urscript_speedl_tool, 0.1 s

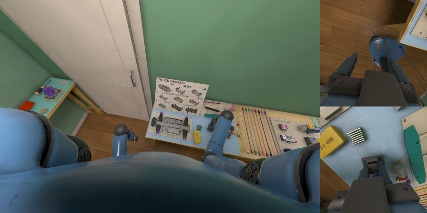R 429 852 287, 0 100 0, 45 0 89, 29. L -224 823 184, 0 100 0, 99 0 -11, 94. Base. Camera 1727, 0 87 50, 100 0 0

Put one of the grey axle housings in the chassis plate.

speedl(in_tool([0.135, -0.047, -0.153, -0.02, -0.01, -0.08]), a=5) # right
rq_move(255) # right
speedl(in_tool([0.000, 0.000, 0.000, 0.00, 0.00, 0.00]), a=5) # left
rq_move(0) # left
set_base([0.000, 0.000, 0.00])
